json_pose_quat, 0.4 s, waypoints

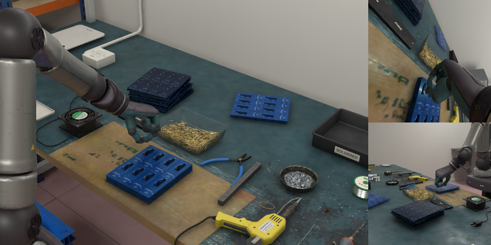R 528 99 42, 0 -39 -92, 99 -10 5, 0, tips 17 40 106, 19 51 108, 7 45 62, -10 42 56, -22 41 51. Base. Camera -263 -746 821, 63 57 -53, 67 -74 -1
{"arm": {"position": [0.528, 0.099, 0.042], "rotation": [0.150, 0.731, 0.652, -0.134], "gripper": 0.000, "thumb": [0.017, 0.040, 0.106], "index": [0.019, 0.051, 0.108], "middle": [0.007, 0.045, 0.062], "ring": [-0.010, 0.042, 0.056], "little": [-0.022, 0.041, 0.051]}, "base": [0.000, 0.000, 0.000]}

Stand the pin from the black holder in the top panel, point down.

{"arm": {"position": [0.527, 0.092, 0.039], "rotation": [0.169, 0.728, 0.648, -0.146], "thumb": [0.019, 0.055, 0.097], "index": [0.022, 0.036, 0.097], "ring": [-0.011, 0.043, 0.056], "little": [-0.021, 0.041, 0.051]}}
